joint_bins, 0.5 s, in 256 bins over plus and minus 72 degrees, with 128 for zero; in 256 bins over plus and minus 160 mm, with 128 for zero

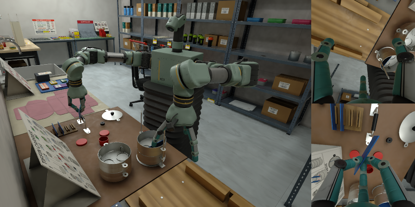R joints 98 39 -97 84 -125 117 43, 550 -273 1024, -6 -9 -99, -79 61 -1, 0, tips 0 -9 146, 6 4 146, -6 4 146. L joints 111 43 -104 73 -115 116 -62, 574 336 1109, 0 0 -100, 62 -79 0, 142, tips 0 81 147, 70 -41 147, -71 -41 147. Torso joints 399. Base. Camera 1037 555 1499, -74 -51 -43, -58 81 4

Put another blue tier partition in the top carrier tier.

130 110 139 134 130 140 173 9 128 128 128 128 128 128 128 128 128 128 128 128 128 128 128 128 255 128 128 128 128 128 128 128 128 128 128 128 128 128
